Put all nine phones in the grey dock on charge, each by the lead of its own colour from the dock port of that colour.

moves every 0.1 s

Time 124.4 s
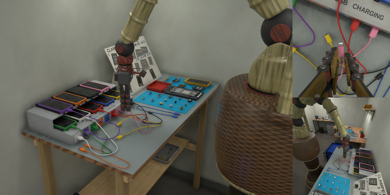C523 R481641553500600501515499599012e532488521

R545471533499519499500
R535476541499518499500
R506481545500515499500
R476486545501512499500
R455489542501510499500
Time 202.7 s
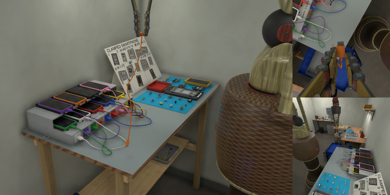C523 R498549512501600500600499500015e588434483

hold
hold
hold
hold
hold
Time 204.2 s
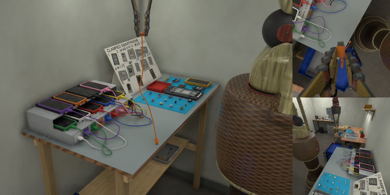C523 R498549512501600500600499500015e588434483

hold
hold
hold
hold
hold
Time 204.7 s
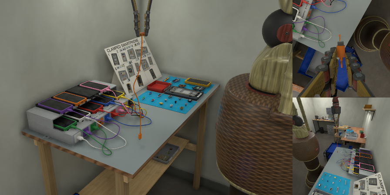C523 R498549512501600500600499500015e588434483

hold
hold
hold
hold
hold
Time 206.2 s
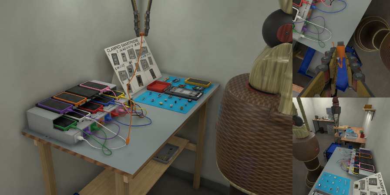C523 R498549512501600500600499500015e588434483

hold
hold
hold
hold
hold
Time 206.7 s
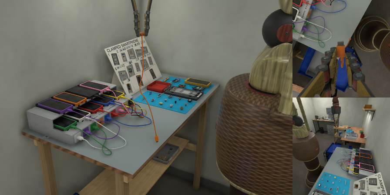C523 R498549512501600500600499500015e588434483

hold
hold
hold
hold
hold
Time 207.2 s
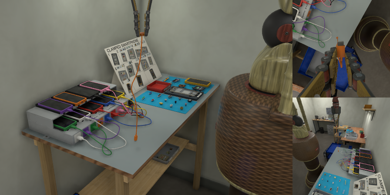C523 R498549512501600500600499500015e588434483

hold
hold
hold
hold
hold
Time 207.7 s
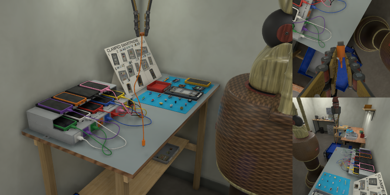C523 R498549512501600500600499500015e588434483

hold
hold
hold
hold
hold
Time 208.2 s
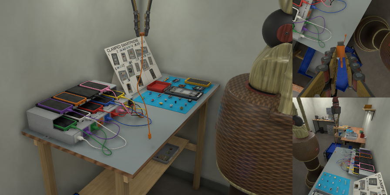C523 R498549512501600500600499500015e588434483

hold
hold
hold
hold
hold
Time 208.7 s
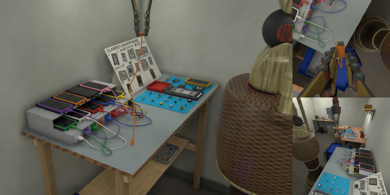C523 R498549512501600500600499500015e588434483

hold
hold
hold
hold
hold
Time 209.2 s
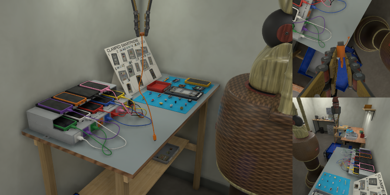C523 R498549512501600500600499500015e588434483

hold
hold
hold
hold
hold
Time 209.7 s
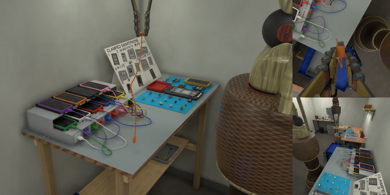C523 R498549512501600500600499500015e588434483

hold
hold
hold
hold
hold
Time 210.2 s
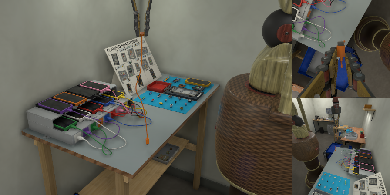C523 R498549512501600500600499500015e588434483

hold
hold
hold
hold
hold
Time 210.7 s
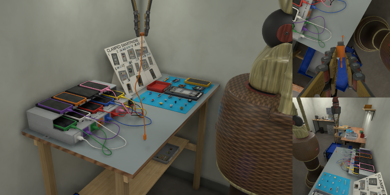C523 R498549512501600500600499500015e588434483

hold
hold
R500501512500504500500
R497505525500507500500
R494510536500510501500
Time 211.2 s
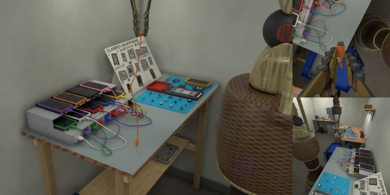C523 R496550518501600500600499494015e585435485

R491514540501510501500
R488520537501511501500
R486526530501510500500
R484533519501500500500
R482537509501487501500
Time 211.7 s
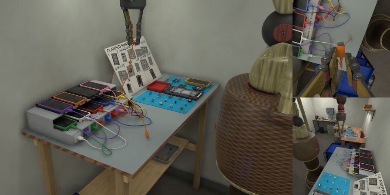C523 R489563533501600500599499485015e572440494

R481539499501480501500
R481539493500479501500
R481539490500480501500
R482540490500481501500
R481539491500481501500
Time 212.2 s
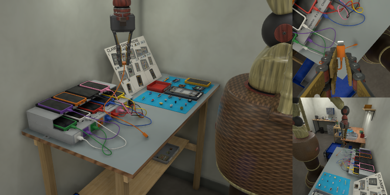C523 R478584530501600500598499519015e557449498

R482540491500480501500
R482540493500478501500
R483540495500477501500
R484540499500478501500
R486541503500480501500
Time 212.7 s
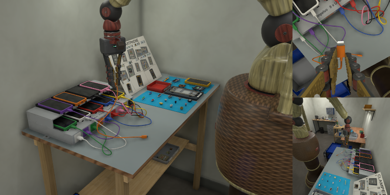C523 R469605527501600500585499553015e542462501

R487542507500482501500
R488542510500483501500
R489541513500482501500
R491540514500480501500
R492540514500479501500
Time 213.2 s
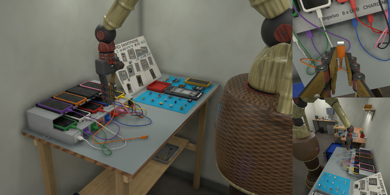C523 R462627533501600500563499577015e529478507

R493542513500479501500
R494543510500486501500
R497543507
R498540504
R499535502
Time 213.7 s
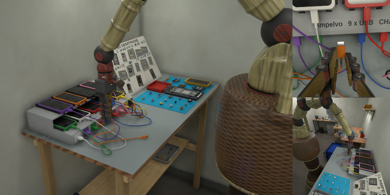C523 R459649537501600500550500586015e520495512

R499525501
R498516502
R499506502
Re492507502
R501498500
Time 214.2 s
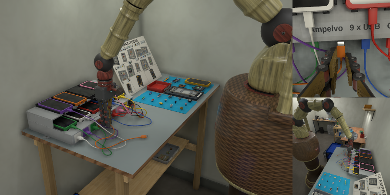C523 R458655538500600500550500586015e518502513

R501498500
hold
hold
hold
hold
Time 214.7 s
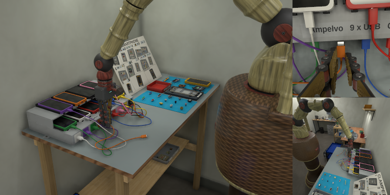C523 R458655538501600500550500586015e517502513

hold
hold
hold
hold
hold
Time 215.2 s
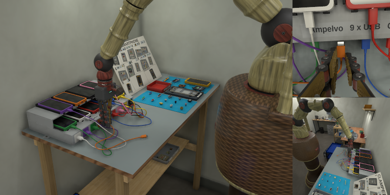C523 R458655538501600500550500586015e517502513

hold
hold
hold
hold
R500498501500499500500
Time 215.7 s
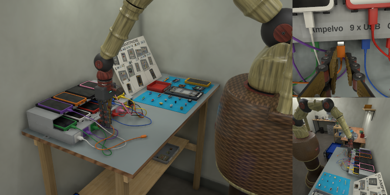C523 R458655538501600500550500586015e517502513

R499498501
R498499502500499500500
R497499503
R496498504
R494496505501500501500
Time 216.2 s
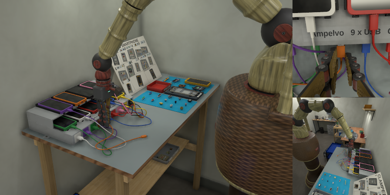C523 R457655539501600500549500587015e517503514

R490495507501500502500
R487495509
R486494509502500503500
R486493509
R489493508502500504500
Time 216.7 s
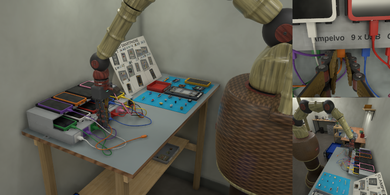C523 R455655539502600500549499587015e516505514

hold
hold
R496495504502501503500
R501497501501501502510
R503498500501501501507
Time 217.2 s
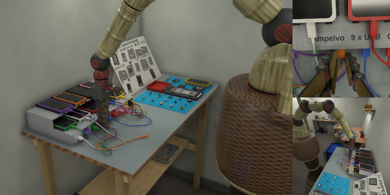C523 R455655540501600500549500587015e516505514

hold
hold
R503496499
R503491499
R503485499
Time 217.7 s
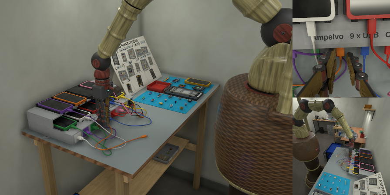C523 R455654539501600501549499587022e517503514

R504476499
R508470497500501500496
R514475494500508500500
R519486492499516500500
R519497492499526500500
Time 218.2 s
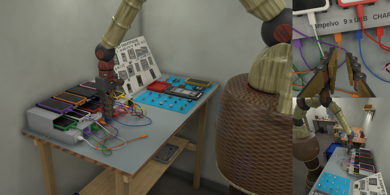C523 R461644537500600500562500579018e521492512

R515500494500533500500
R517504492500537499500
R521505490500538499500
R526506488500538500500
R527506487500538500500
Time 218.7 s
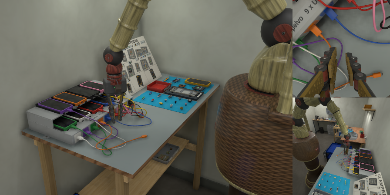C523 R471647532501600500597499526018e524490510

R528506487500538500500
R526506488500537500500
R526507488500537500500
R525507488500538500500
R526507487500538500500
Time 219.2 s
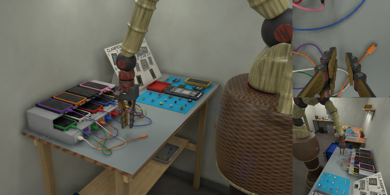C523 R483651525501600500592500461018e526488508

R525506488500537500500
R521505490500537500500
R515503493500537500500
R514503494500532500500
R515505494500525500500
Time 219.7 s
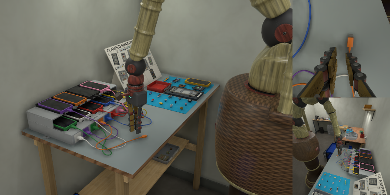C523 R492654521500600500553500415018e528487507

R516506493500514500500
R515506494
R510503496500501500500
R504500499
hold
hold
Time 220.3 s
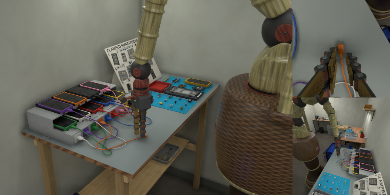C523 R496657519501600500546500411018e528488506

R501503501500498500500
R502507501500496500500
R502509501
R501506501500499500482
R501503500
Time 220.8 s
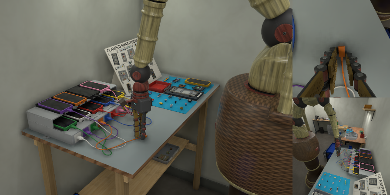C523 R496660519501600500549500413018e526491507

R502501500
hold
hold
hold
hold
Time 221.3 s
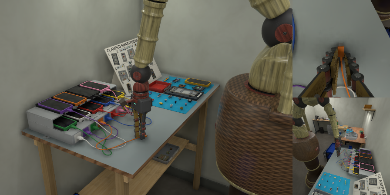C523 R496660519500600500548500413012e526491507

hold
R501489500
R499477501500498500500
R494468504500493500500
R492468506500485499500
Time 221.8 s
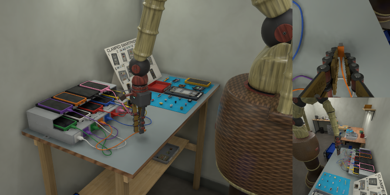C523 R495652520501600501554500416012e529486506

R488470508500476499500
R484472510499468500500
R479471513499464500500
R474469516499463500500
R471472517500463500500
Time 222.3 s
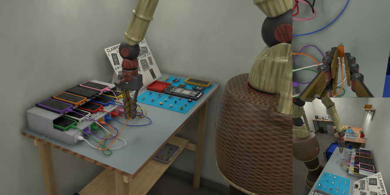C523 R484638526501600500591499459012e533478506

R471478517500463500500
R472486517500463500500
R472492516500463500500
R469495518500463501500
R465496519500462501500
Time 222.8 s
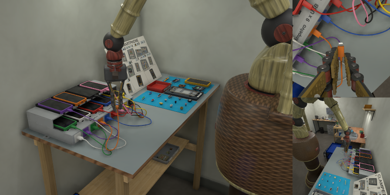C523 R468633535501600501597499522012e529480509

R462496521500462501500
R463497520500463501500
R467497518500463501500
R471498516500464501500
R470499516500471501500
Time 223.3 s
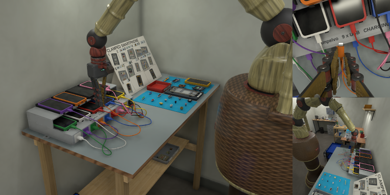C523 R450632544501600500565499576012e522490513

R468502518500479501500
R468505518500486501500
R472508517501489501500
R480508513
R488505509
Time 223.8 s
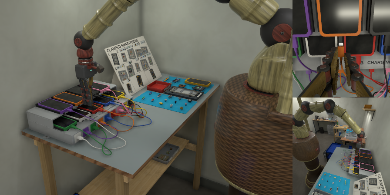C523 R436636552501600501548499588012e515503516

R496501504500500501500
hold
hold
hold
hold
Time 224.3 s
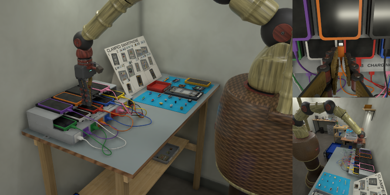C523 R435636552500600501548499588012e514505517

R499499501500499500500
R498499502
R497498502
R498498502
R498497502
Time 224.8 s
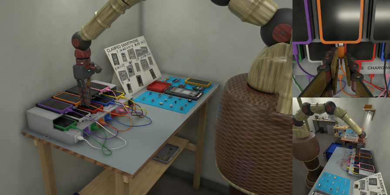C523 R434637553501600501547499588012e514507517

R499496502
R499496502
R498496503
R495497504501500502500
R493496505
